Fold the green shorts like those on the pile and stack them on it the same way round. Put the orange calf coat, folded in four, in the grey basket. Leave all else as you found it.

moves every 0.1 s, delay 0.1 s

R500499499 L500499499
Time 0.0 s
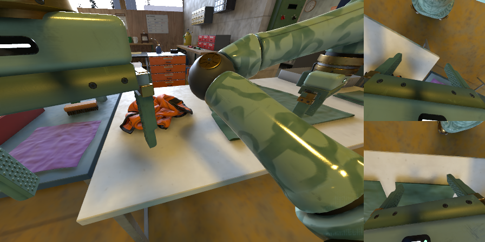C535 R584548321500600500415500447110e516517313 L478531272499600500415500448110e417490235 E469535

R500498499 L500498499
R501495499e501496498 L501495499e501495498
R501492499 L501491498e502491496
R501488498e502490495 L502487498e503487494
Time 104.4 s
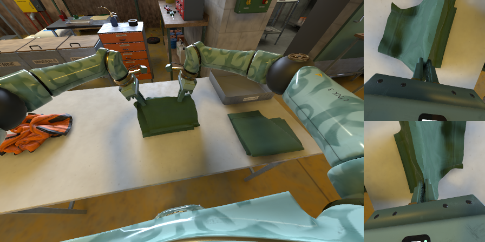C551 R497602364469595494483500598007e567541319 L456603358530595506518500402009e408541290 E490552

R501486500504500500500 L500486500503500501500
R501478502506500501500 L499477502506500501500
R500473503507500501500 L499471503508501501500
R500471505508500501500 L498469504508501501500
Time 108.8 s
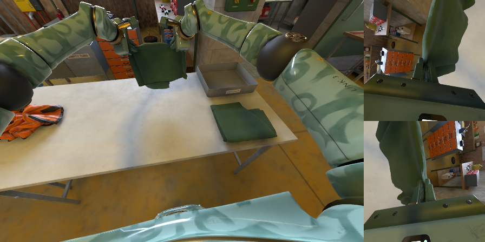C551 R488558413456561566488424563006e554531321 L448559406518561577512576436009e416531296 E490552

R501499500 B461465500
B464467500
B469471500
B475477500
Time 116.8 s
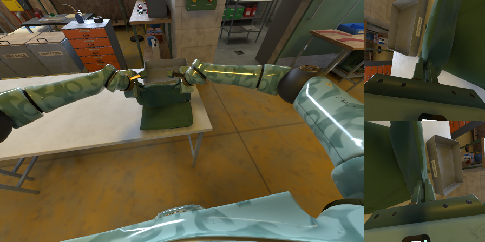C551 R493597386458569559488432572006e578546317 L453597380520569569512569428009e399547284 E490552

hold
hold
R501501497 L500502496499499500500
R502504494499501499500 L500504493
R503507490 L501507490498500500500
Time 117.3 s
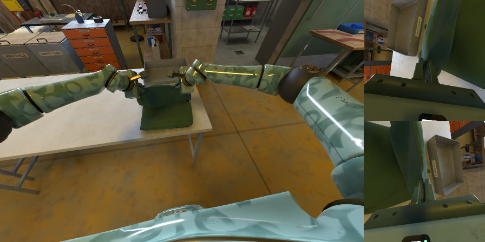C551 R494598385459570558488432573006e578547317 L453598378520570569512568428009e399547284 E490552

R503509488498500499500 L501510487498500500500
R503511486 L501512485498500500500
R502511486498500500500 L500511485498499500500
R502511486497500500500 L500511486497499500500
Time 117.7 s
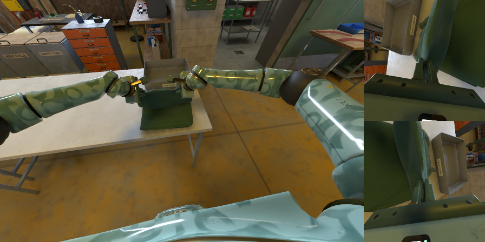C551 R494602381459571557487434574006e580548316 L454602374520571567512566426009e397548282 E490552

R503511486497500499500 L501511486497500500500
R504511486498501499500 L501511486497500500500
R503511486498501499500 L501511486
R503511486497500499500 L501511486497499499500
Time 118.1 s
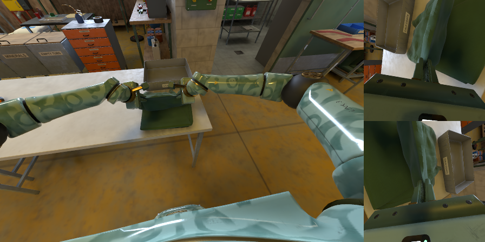C551 R495606375460573555487436576006e582550315 L454606369521574564513563423009e396550281 E490552

R503511486497500499500 L501511486
R503511486497500499500 L501511486497500500500
R503512486 L501512485497500500500
R503512486497500500500 L501512485497500500500
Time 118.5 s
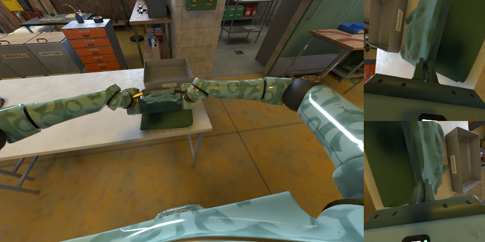C551 R496611370460576551486440579006e583552315 L455611363521576562513560421009e394552279 E490552

R503512486497501500500 L501512485497499500500
R503511486497501499500 L501511486497499500500
R503511486497500499500 L501512486497500500500
R503511486497500499500 L501512486497500500500
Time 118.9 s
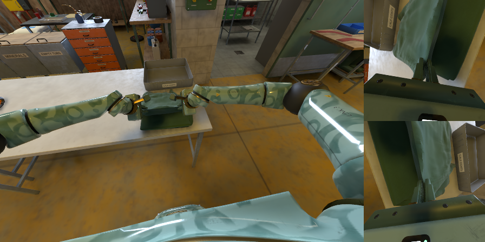C551 R497616365461578549487443581006e585554314 L456616357521578559514557419008e393554278 E490552

R503512486497500499500 L501511485497500500500
R503511486497500499500 L502511485497500500500
R503511485497500499500 L502512485497499500500
R503511485497500499500 L501512485497499499500
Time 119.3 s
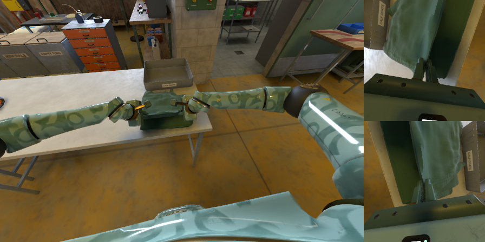C551 R498621358461580545486446583006e586557313 L457622351522581555514553417008e392557276 E490552

R503511486497500500500 L501511486497500499500
R503509489497500500500 L501509488497500500500
R502507491 L501506491
R502504494498501499500 L501503495498500500500
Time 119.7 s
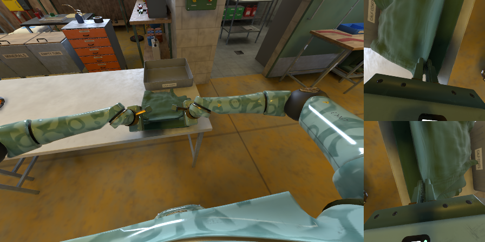C551 R499625354461582543486449585006e587558312 L458625347522582553515551415008e391558275 E490552

L500501497499500500500
hold
hold
hold
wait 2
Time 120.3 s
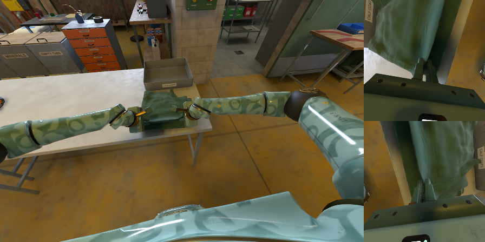C551 R499626353462582542486450585006e587559312 L458626346523582552515550415008e391559275 E490552

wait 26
R501500498 L500500498
R501501497 L500500497
R502501496 L500501496
R502501494 L500501495
R502501494 L500501494
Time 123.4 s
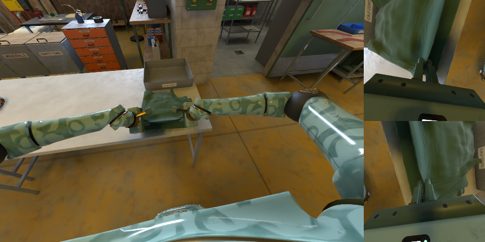C551 R499626352462582542486450585006e587559311 L458626345523582552515550415009e391559274 E490552

R501501494499499499500 L500501494
R501501495 L500501495
R501501496
R502501497500500500500 L499500497
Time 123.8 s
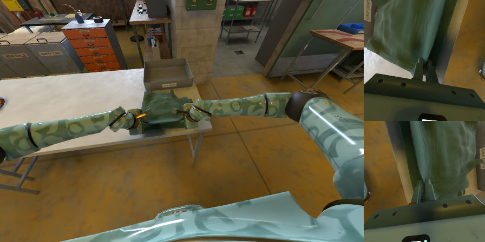C551 R499627351462583542485450585006e588559311 L458627344523582552515550415009e391559274 E490552

R501500498
hold
L499500499
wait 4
R501500499499500500511 L499500499500500501510
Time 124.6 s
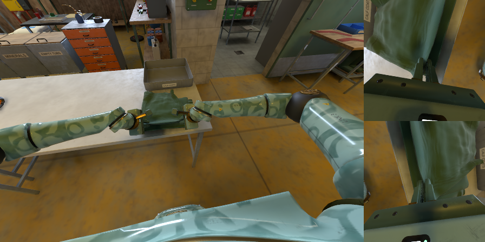C551 R499627351462582542485450585006e588560311 L458627344523582552515550415009e391559273 E490552

hold
hold
hold
hold
hold
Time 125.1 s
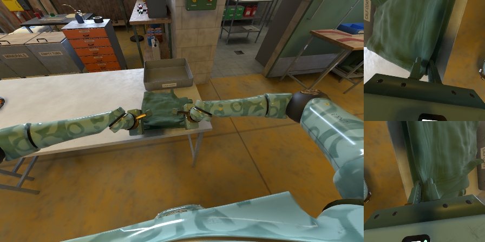C551 R500627350462583541485450586018e588560311 L458627343522583552514550415019e391559274 E490552

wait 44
R500499499500500500512 L500499500500500500512
hold
hold
hold
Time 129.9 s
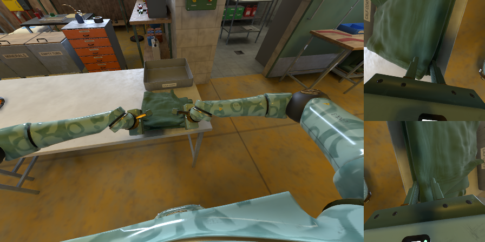C551 R500627350462583541485450586030e588559311 L458627344522583552514550415031e391559274 E490552

Re499496502 L501500498
R501499495499500499500 L501499494499500500500
R502496489497500499505 L501497489497500499505
R503492483495501499500 L502491484495500499500
R504487480494501499507 L504486481494500499507
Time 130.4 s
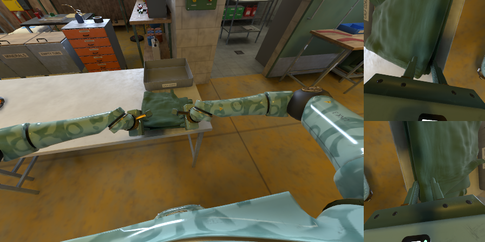C551 R500626347462584539485453587034e589557311 L458626340523584550515547413036e389558273 E490552

R505483480494500499500 L503483480494500499500
R506482482493500499506 L501482481494500499506
R507480486493500499500 L499480484494500499500
R507478489494500499504 L497478487494500499503
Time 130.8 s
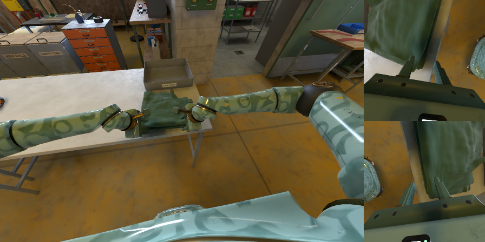C551 R502620341464587533485460590048e592553311 L459620334524587543515541410049e387554272 E490552

R507476494495500499500 L495476492494500499500
R506476498495500499500 L494476495494500499500e495481499
R507477501495500499500 L492477498495500499500e495481498
R508477503496500499503 L491477499496500499503
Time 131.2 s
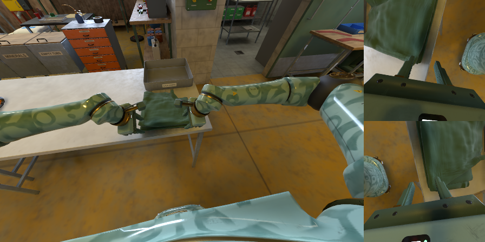C551 R505609338465590525484468594052e595545311 L457609330525590535516532407052e384545271 E490552

R508477504497500500500 L489477500497500499500
R508478504497500500500 L488477500497500500500
R508478505497500499500 L488477501497500500500
R508478505497500499500 L488478501497500499503
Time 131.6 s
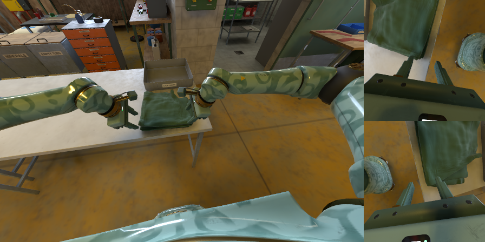C551 R508601339465591521484472595055e597541311 L453601330525591532516528406055e382541269 E490552

R508479505 L487478501497500499500
R508479505498500500504 L487477501
R508478506498501500500 L487478502498500500500
R508478506498500499500 L487478502498500500500
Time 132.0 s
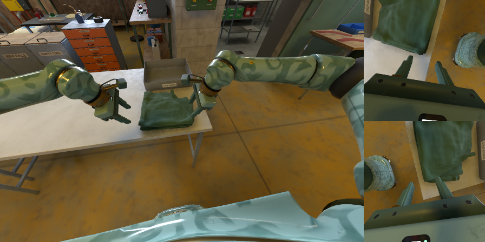C551 R512592341466592518484476596056e600537310 L447592331526592528516525405058e380537266 E490552

R507478506498500499500 L487478502498500499500
R507479506498500499500 L488479502498500499503
R506483505498500500500 L490482502498500500500
R505487504 L493487501
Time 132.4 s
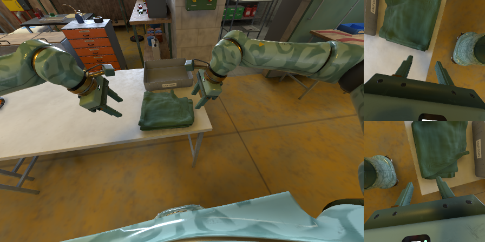C551 R515583344466593515484479596059e601532309 L442583332527593526517522404061e378532264 E490552

R503493502 L497493501499500500500
L499498500
hold
hold
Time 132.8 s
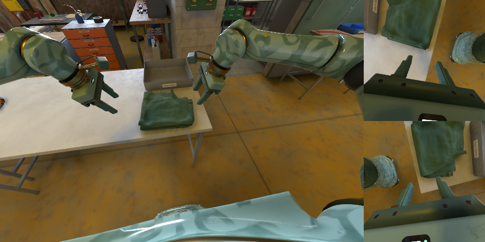C551 R516580345466593514484480597059e601530308 L440580332527593524517520404061e378531264 E490552

hold
hold
L500500499
R500500500
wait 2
R500500499
hold
B500503500
B501508500
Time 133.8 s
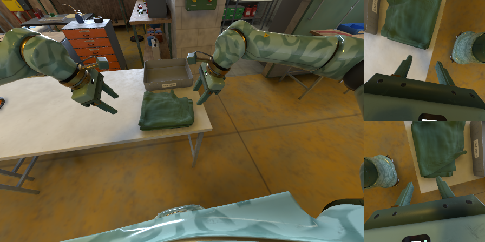C551 R516580345466593514484480597059e601531308 L440580332527593524517520404061e378531264 E490552

B502515500
B502521500
B502527500
B503533500
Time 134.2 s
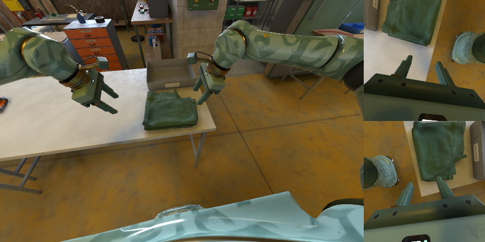C551 R516580345466593514484480597059e601531308 L440580332527593524517520404061e378531264 E490552

B504538500
B505543500
B505548500
B505552500
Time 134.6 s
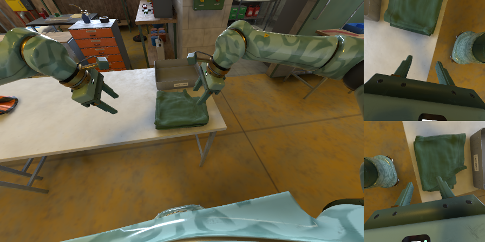C551 R516580345466593514484480597059e601531308 L440580332527593524517520404061e378531264 E490552

B506556500
B506560500
B507563500
B507566500
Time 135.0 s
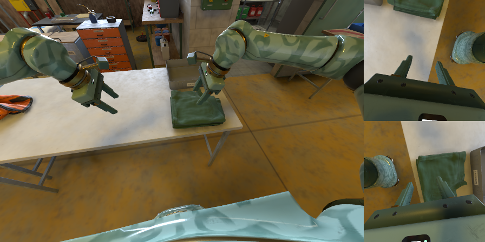C551 R516580345466593514484480597059e604531309 L440580332527593524517520404061e381531264 E490552

B507568500
B507569499
B507570499
B507570500
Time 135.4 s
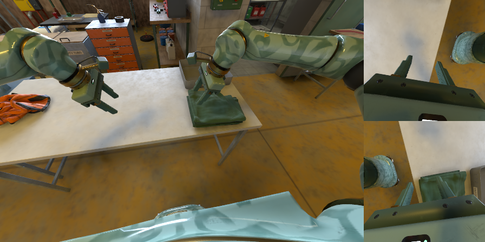C551 R516580345466593514484480597059e604531309 L440580332527593524517521404061e382531264 E490552

B507570500
B507569500
B507568500
B507566500
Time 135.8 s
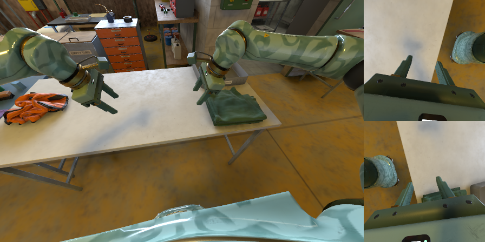C551 R516580345466593514484480597059e605531309 L440580332527593524517520404061e382531264 E490552

B507564500
B506560500
B506557500
B505553500
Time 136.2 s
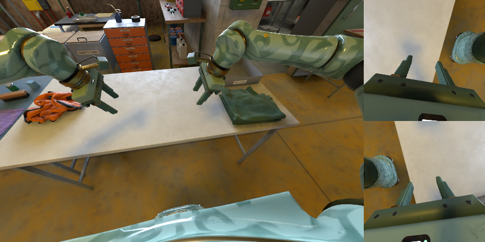C551 R516580345466593514484480597059e604531309 L440580332527593524517520404061e381531264 E490552

B505549500
B504545500
B504540500
B504533500
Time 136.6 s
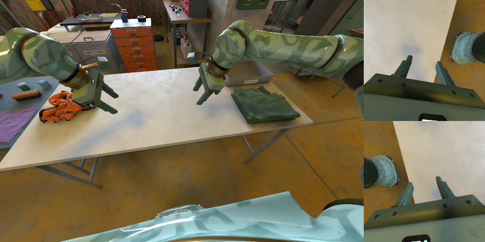C551 R516580345466593514484480597059e601531308 L440580332527593524517520404061e378531264 E490552

B503528500
B502522500
B502516500
B501510500
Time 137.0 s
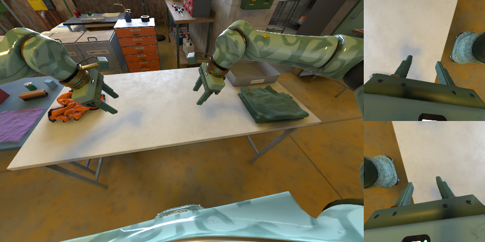C551 R516580345466593514484480597059e602531309 L440580332527593524517520404061e379531264 E490552

hold
B502505500
B505512500
B509521500
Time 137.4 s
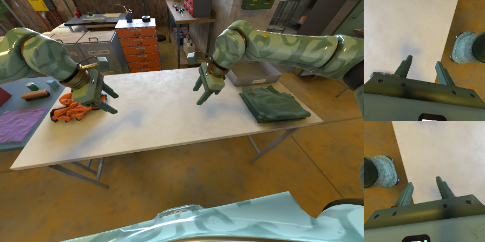C551 R515580345466593514484479597059e600531309 L440580332526593524516521404061e377531264 E490552

B512529500
B515537500
B518543500
B521549500
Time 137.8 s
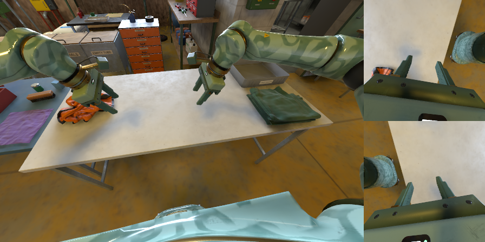C551 R516580345466593514484480597059e603531308 L440580332527593524517521404061e380531263 E490552

B523554501
B524559501
B525560500
B526562500
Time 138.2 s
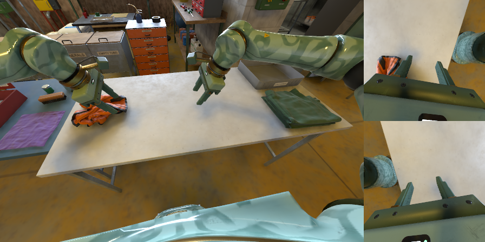C551 R516580345466593514484480597059e601531309 L440580332527593524517521404061e378531264 E490552

B526563500
B525562501
B525560501
B524556501
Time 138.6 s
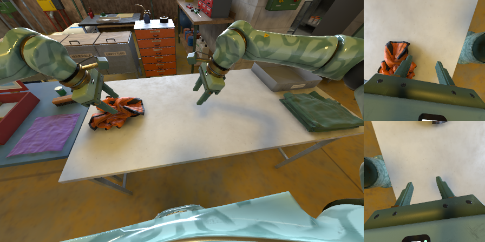C551 R516580345466593514484480597059e601531309 L440580332527593524517520404061e378531264 E490552

B522552500
B519547500
B516541500
B514533500
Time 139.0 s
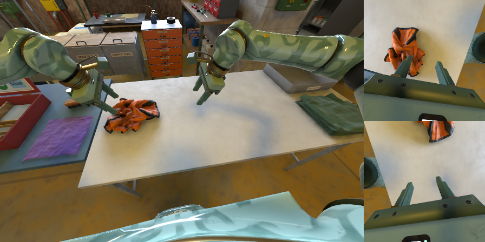C551 R516580345466593514484480597059e601531308 L440580332527593524517520404061e378531264 E490552

B511525500
B507517500
B503508500
hold
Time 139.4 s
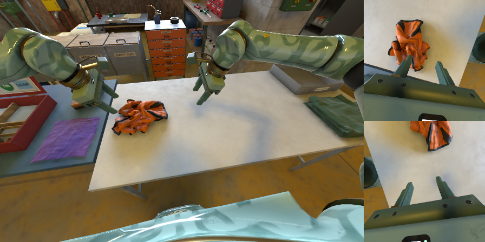C551 R516580345466593514484480597059e602531308 L440580332527593524517520404061e379531264 E490552

hold
hold
L499500500
hold
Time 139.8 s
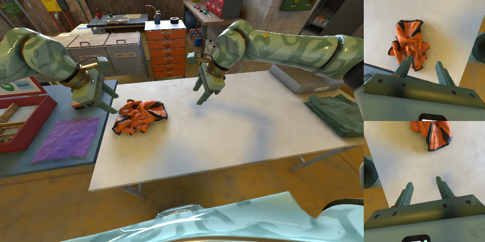C551 R516580345466593514484480597059e601531308 L440580332527593524517520404061e378531264 E490552

hold
hold
hold
hold
E504500
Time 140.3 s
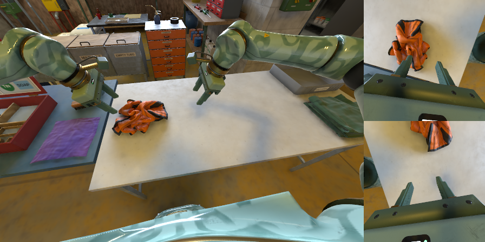C551 R516580345466593514484480597059e601531308 L440580332527593524517520404061e378531264 E490552

E522498
E548495
E568492
E568492
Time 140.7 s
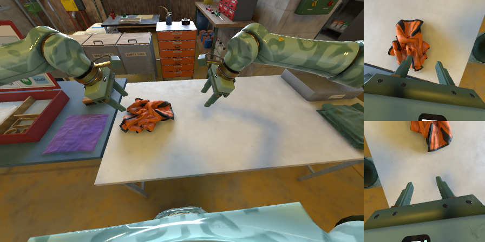C551 R528580343468593517494480598059e609531297 L451580338529593521506520402061e382531277 E496551

E548495
hold
hold
hold
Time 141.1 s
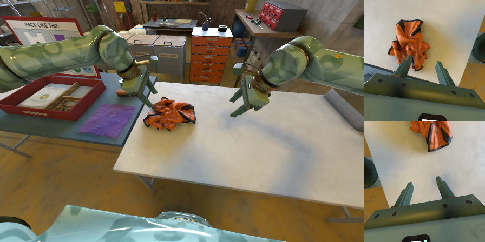C550 R550581335472593524514480597059e620531274 L473581346533593515487520403061e394531299 E508550

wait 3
R500500500 L500500500
R500505500e501508501 L500505500e500509502
R500514500e502519503 L500514500e499520503
R500523500499500500500e503529505 L500523500499500500500e498530505
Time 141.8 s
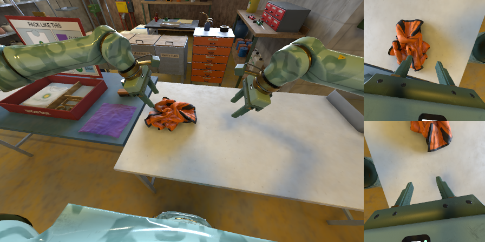C549 R550581335472593524514479597059e620532274 L474581346533593515486521403061e394532300 E508550

R500527501e503532505 L500527501e498533505
R500527500e503531505 L500528500e498532505
R500522500e503527504 L500522500e498527505
R499520499e503525504 L500520499e498526505
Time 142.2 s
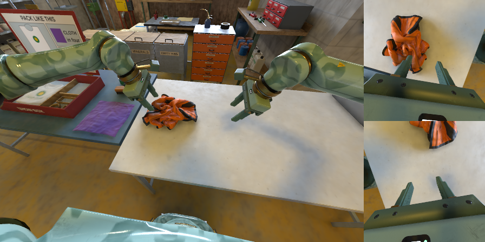C550 R550583331472593523514480597059e621535272 L474583343533593514486520403061e393536298 E508550

R500519500e503524504 L500518500e498525504
R500517499e503522504 L500517499e498523504
R500515499e504522504 L500516499e498523504
R500510499501500500500e504520504 L500511499e498521505
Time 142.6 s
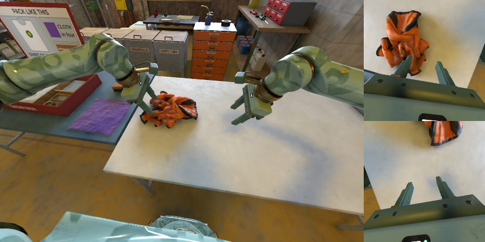C550 R549583327472593523514480597059e622539270 L473583338533593514486520403061e391540297 E508550

Re503513503 L499504498501500500500e499514503
R500499499
R499498498
L500500499
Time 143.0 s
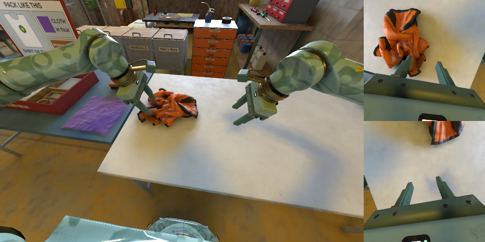C550 R549580325472593524514479597059e622537268 L473580336533593515486521403061e390538295 E508550

hold
R499501501 L500501501499499500497
R495503504499500500500 L497503501499497500500
R490505508498500500497 L493506503498495500500
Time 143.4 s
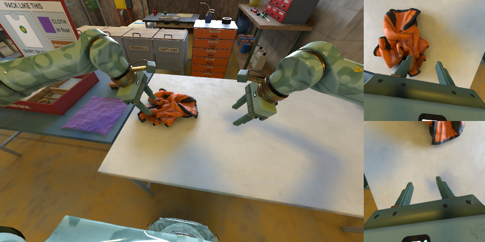C550 R548580325472593524514480597059e621537270 L472580336533593515487520403058e390539295 E508550

R485508515497500500500 L489510506497491500500
R481510519497500501500 L487513508496489501495
R479512520496500501500 L486514508496488501500
R478511521496500501497 L486514508496487500497
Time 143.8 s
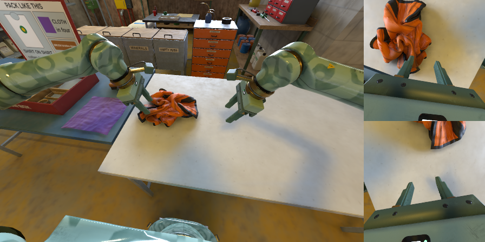C550 R542584332471594519514485598056e613539278 L468585339530594515499516401053e389541294 E508550

R478511521497500500500 L485514508496487500500
R478511521497500500500 L485514508496488500497
R479511520497500500500 L486513508496488501500
R479511520497501501496 L486513508496487501496
